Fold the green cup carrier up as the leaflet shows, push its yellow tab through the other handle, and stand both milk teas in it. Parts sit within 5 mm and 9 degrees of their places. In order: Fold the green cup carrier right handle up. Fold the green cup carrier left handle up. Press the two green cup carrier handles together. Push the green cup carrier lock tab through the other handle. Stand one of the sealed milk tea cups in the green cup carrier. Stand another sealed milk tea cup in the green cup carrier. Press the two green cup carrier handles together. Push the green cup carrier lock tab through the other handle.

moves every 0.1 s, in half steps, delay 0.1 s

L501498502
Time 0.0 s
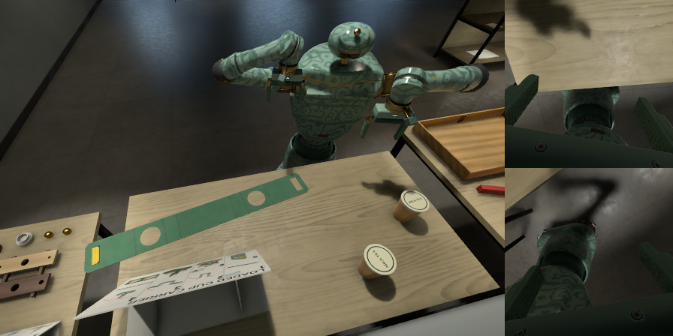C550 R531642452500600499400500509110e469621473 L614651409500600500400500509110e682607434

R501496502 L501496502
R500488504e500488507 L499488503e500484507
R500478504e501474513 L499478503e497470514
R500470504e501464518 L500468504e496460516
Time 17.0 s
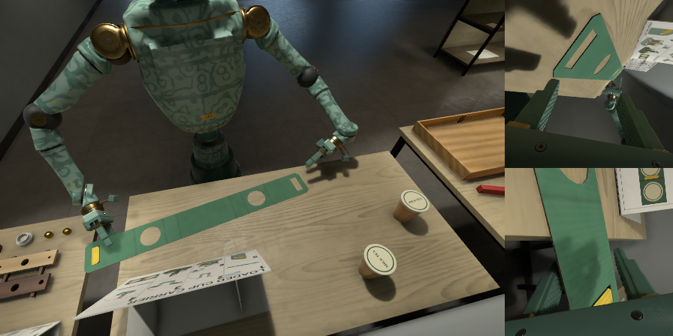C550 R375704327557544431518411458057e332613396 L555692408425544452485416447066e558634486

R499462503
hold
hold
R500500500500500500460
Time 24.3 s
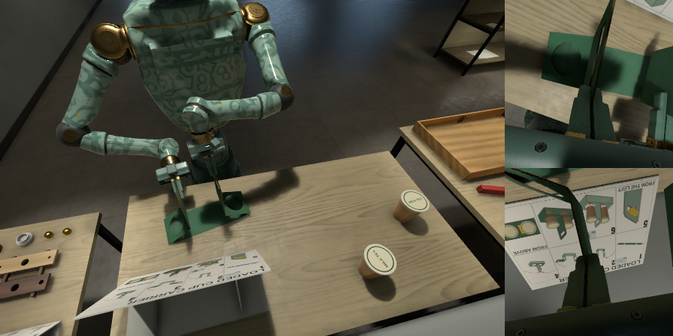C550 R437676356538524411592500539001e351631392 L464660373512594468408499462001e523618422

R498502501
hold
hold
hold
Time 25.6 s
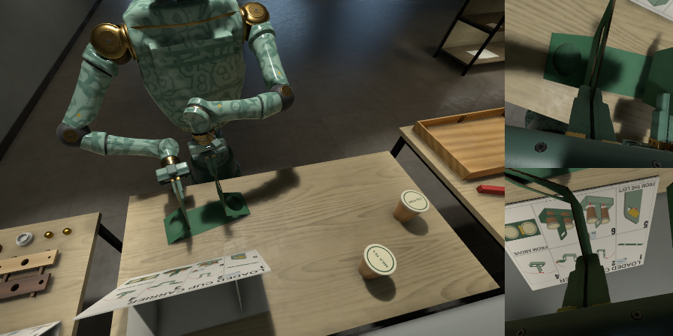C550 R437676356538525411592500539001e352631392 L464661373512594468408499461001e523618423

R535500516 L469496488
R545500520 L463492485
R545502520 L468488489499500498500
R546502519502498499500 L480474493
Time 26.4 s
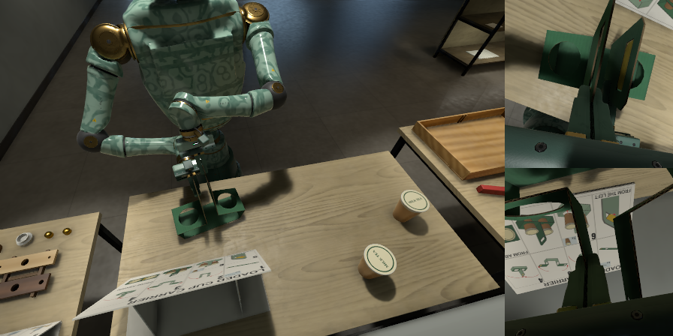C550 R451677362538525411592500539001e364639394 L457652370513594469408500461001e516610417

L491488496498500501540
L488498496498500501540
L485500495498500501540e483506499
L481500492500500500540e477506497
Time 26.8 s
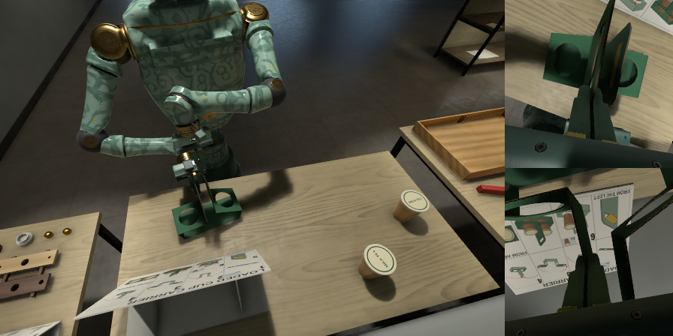C550 R451677362538525411592500540001e363638393 L455649369513594469408500460022e513609416

R498498501500500500540 L478502490500500500540
R489488497500500500540 L481514484499502498540
R481476492500500500531 L483526480497504499534
R478468490 L488528484
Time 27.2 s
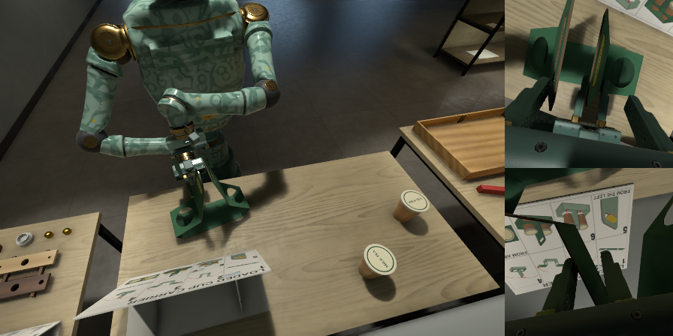C550 R449675361538525411592500540041e361637393 L451651366514594469408501461102e508611416

R477468493e475476489 L494522490
R476468498e477478493 L498512497500500500500
R475470508e474484499
R472472535e473496514
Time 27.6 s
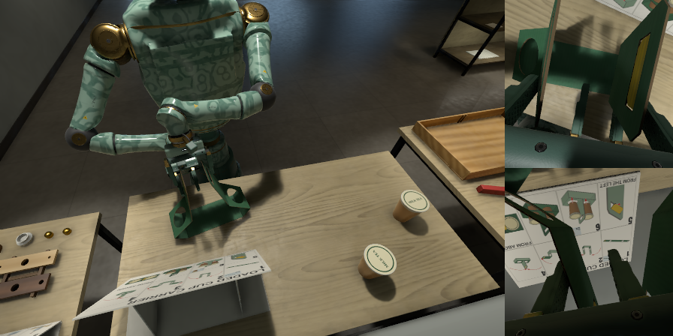C550 R444669360539525411592500540044e355632391 L450655364513594469408500462110e506613416

R469476558502502499500e475504524
R468484552507504496500
R467490531512508493500
R466498502521512488500
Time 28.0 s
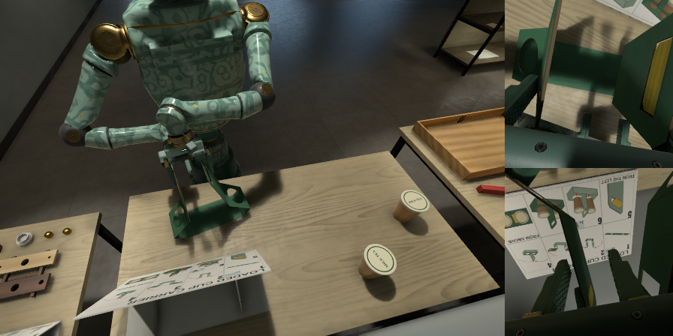C550 R438664370537528412592497538044e350632396 L450655364513594468408500462110e506613416

R466504483528514485500 L500502500500500500490
R467506473532516483500 L500512500500500500478
R469506472534516482500 L502526499500500500470
R469504472534516482500 L500540500
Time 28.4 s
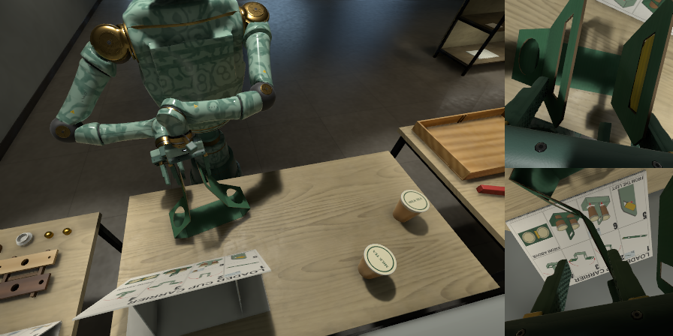C550 R431665366532542415594480526044e343627396 L450656364513594468408500462074e506614417

R467504473532516483500 L500550500
R471504475532516483500 L498552501
R476504475532516483500 L501554502
R480502475532516483500 L501552502
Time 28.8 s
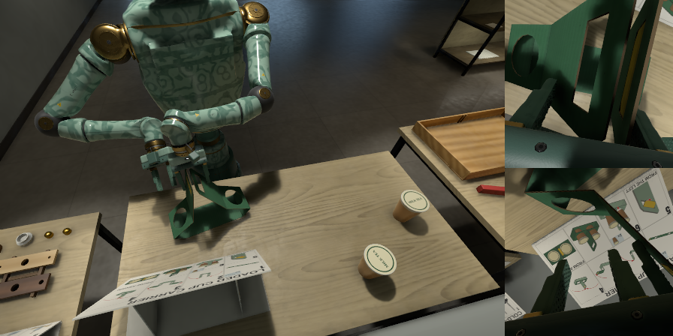C550 R425666360530557423593464509044e337619395 L450667364514594468408500462072e505619419

R484502477532516483500 L501546502500500500468
R489502478532516483500 L499528503
R494502478532516483500 L500510500500500500490
R499502479535516484500 L500500500499500503490
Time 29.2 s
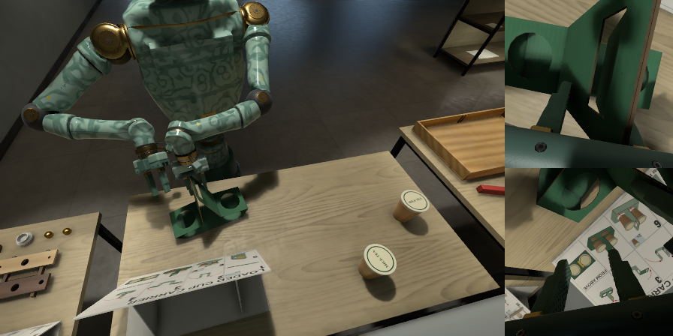C550 R422667356530570435587453489044e335613393 L450675364514594468408501462040e504622421

R504500479535516484500 L500498500499500503490
R509498480532516483500 L501500502500500500490
R512498481532516483500
R518498483532514483500 L498500501500500500490
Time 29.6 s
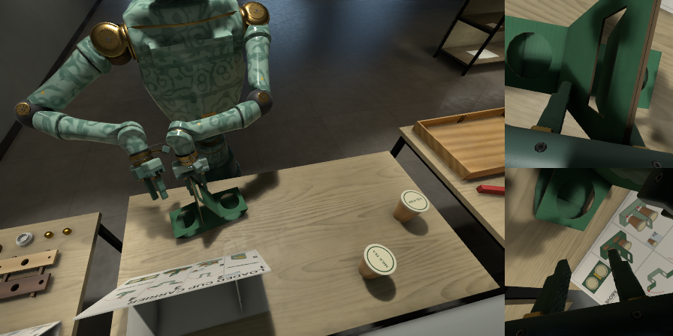C550 R423667351532580449579448467044e335610391 L450675364513594468408500462031e504622421

R522496482532514483500 L500500500500500500490
R525496483532516483500 L500500500500500500490
R525496483532516483500 L501498502500500500490
R525494483532516483500 L500498500500500500490
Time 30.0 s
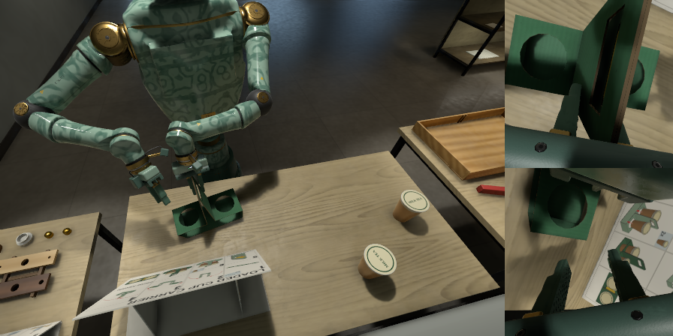C550 R428667348538586465567449447044e339609387 L450675364513594468408500462012e504622421

R526494482534516482500 L500500500500500500494
R525494483534516482500
R527494484531516482540
R526494485531516482540
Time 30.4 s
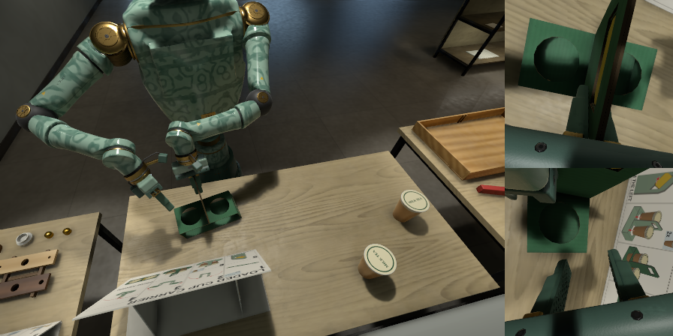C550 R433666344546587481554456428044e343610384 L450675364513594468408500462004e504622421

R526494482532516483540
R526492482532514483530
R527492484532514483500
R526492482532516483500
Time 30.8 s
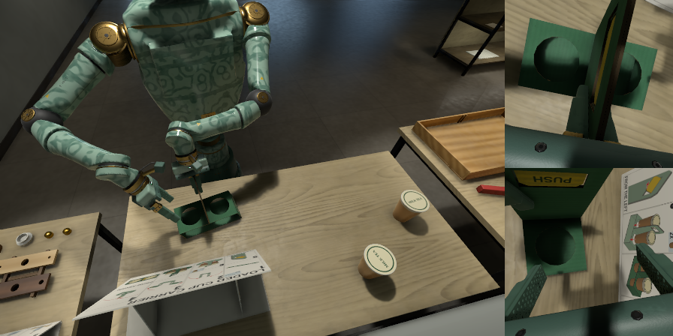C550 R439665340555583496541469414110e348611381 L450675364513594468408500462004e504622421

R526492482532516483500
R526492482531516482500
R526492482531516482500
R525490480532516483500
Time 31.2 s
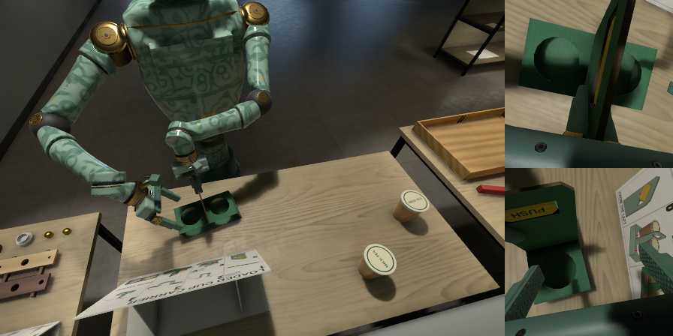C550 R444663336566575507527486405110e354614379 L450675364513594468408500462004e504622421

R525490483530514484500
R517494490517510490500
hold
hold
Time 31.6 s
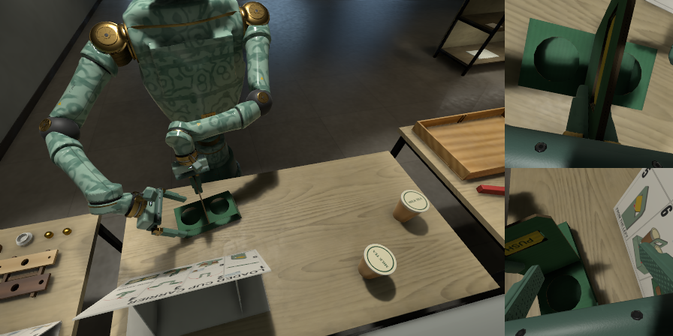C550 R449662333573567514519500402110e358616378 L450675364513594468408500462004e504622421

R498500501500500500500
hold
hold
R507498503 L505510504
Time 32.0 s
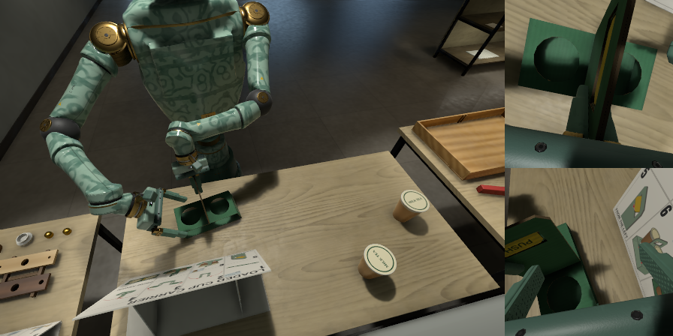C550 R449662333573567514518500402110e358616378 L450675364513594468408500462004e504622421

R510498506 L511520507
R515498505 L517526509
R515500505 L516526507
R514500508e504496495 L513524506
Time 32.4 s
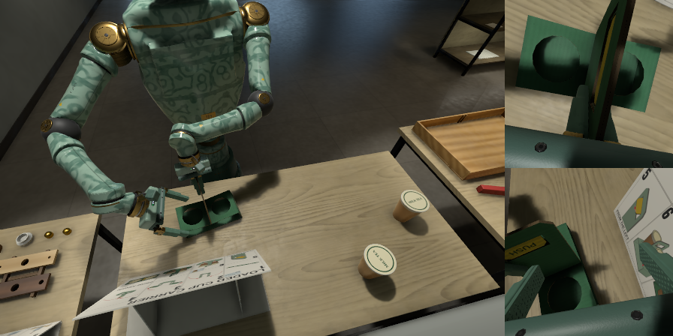C550 R451662334573567514519500402110e360616377 L452679365513594468408500462004e506624423

R511500507 L513516506
R508498505 L508494505
L504474502
L500462500
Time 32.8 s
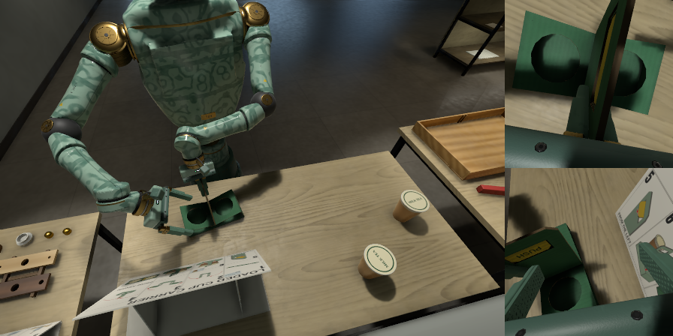C550 R453662335573567514518500402110e360616377 L454680366513594468408500462004e508624423

L500464500
L500476500
hold
hold
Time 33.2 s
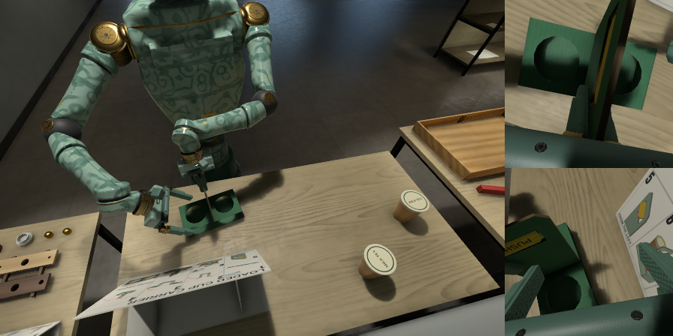C550 R453662335573567514519500402110e360616377 L454674366513594468408500462004e509623422

hold
R505498501 L504512502
R512498504 L507524503
R513500506 L510530506
R511500507 L510528506
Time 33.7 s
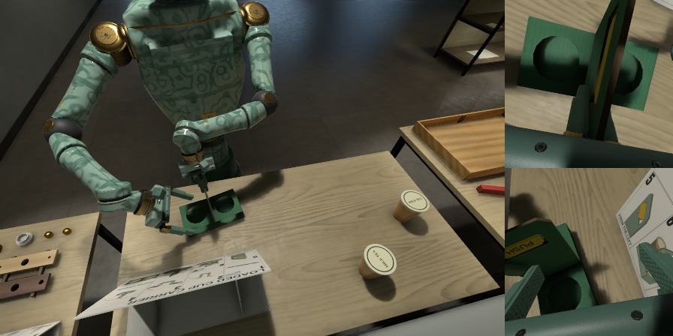C550 R454662335573567514518500402110e361616376 L455677366513594468408500462004e510624423

R508500505 L509524507
L508516505
L504496502
L503474501
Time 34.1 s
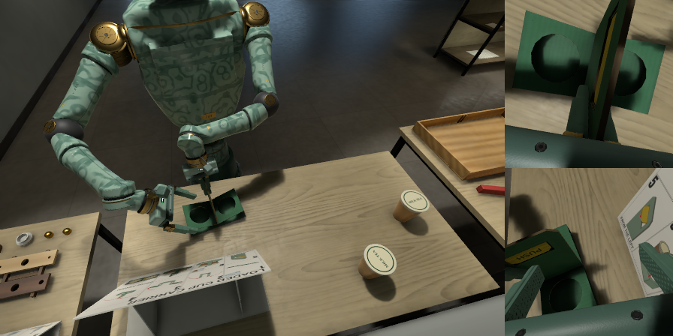C550 R456662336573567514519500402110e361616376 L457681367513594468408500462003e511626424

L500462500
L500464500
L500478500
hold
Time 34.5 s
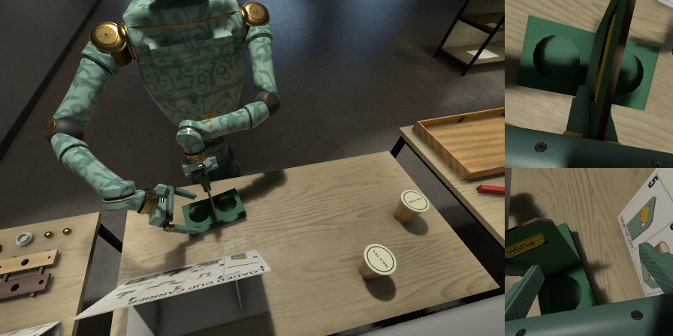C550 R456662336573567514519500402110e361616376 L457675367513594468408500462004e512624423

hold
R504498502 L504510502
R507498503 L505522504
R510498506 L508530505
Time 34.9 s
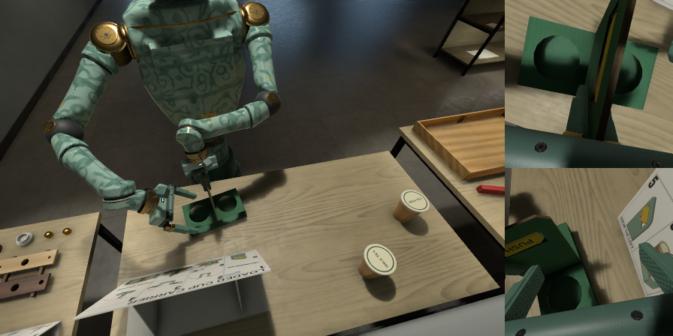C550 R456662336573567514518500402110e362616376 L457676367513594468408500462004e512625424

R510500506 L507528503
L507522503
L505512504
L504494502
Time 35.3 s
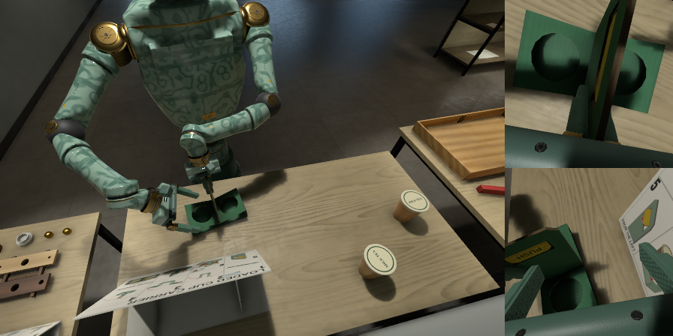C550 R458662337573567514518500402110e362616376 L459681367513594468408500462004e513626425

L501474502
L500464500e507482489
L500466500
L500478500
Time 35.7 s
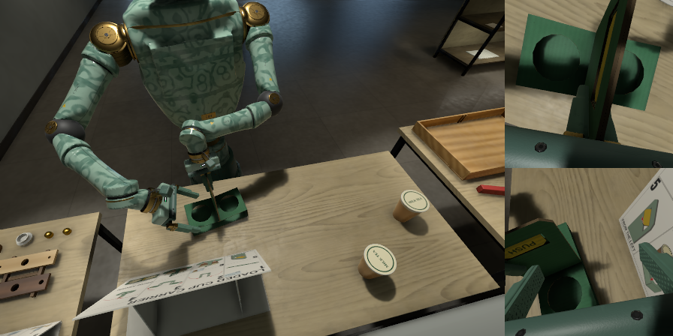C550 R458662337573567514518500402110e362616376 L459675368513594468408500462004e514624423

hold
hold
hold
R504498502 L501512502
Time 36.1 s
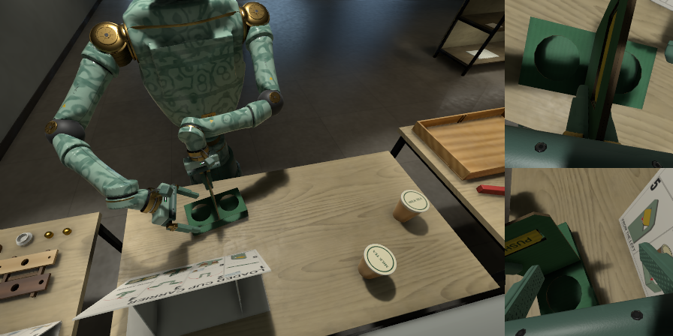C550 R458662337573567514518500402110e362616376 L459674368513594468408500462004e514623423

R507498503 L504524502
R507500503 L504530502
L504528502
L504524502
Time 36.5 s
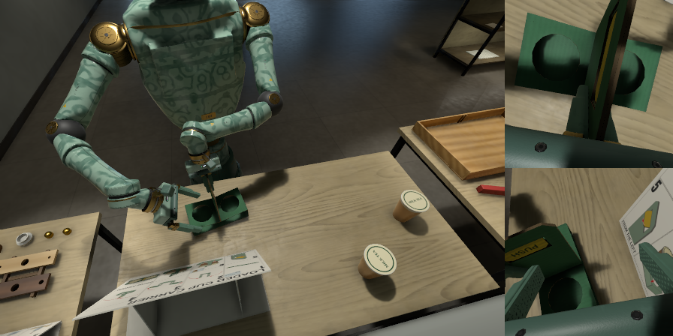C550 R459662337573567514519500402110e363616376 L459679368513594468408500462004e514626425

L502514503
L501494502
L501474502
L500464500
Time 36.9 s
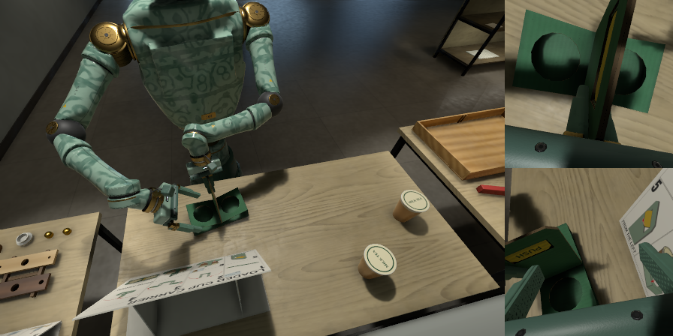C550 R459662337573567514519500402110e363616376 L460679368513594468408500462004e514626425

L500466500
L500478500
hold
L501498502
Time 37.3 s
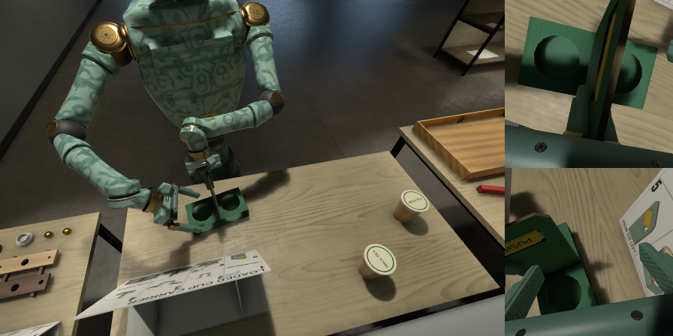C550 R459662337573567514518500402110e363616376 L460674368513594468408500462004e515624424

hold
R501498502 L500500500
R505498504 L501512502
R508498505 L502522503
L505530504
